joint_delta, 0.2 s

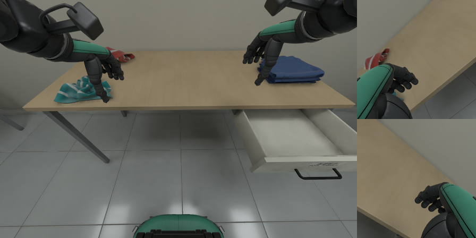R joints 72 52 -27 125 53 -101 44, 524 -216 1032, 17 1 -98, 98 1 17, 80, tips 15 0 124, 21 94 125, 4 94 125, -13 94 122, -27 93 108. L joints 131 70 -94 132 76 -77 58, 482 186 1005, 9 -1 -100, -99 10 -9, 79, tips 15 1 125, 21 -94 126, 3 -94 125, -12 -95 122, -28 -95 107. Torso joints 159. Base. Head 0 35. Camera 189 -1 1196, 66 0 -75, 0 -100 0

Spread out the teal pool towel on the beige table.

R503496496498497498500500t500500500i500500500m500501500r500500500l499502499 L499502499498500503497499t500499500i500500500m500500500r500500500l500500500 B525540500
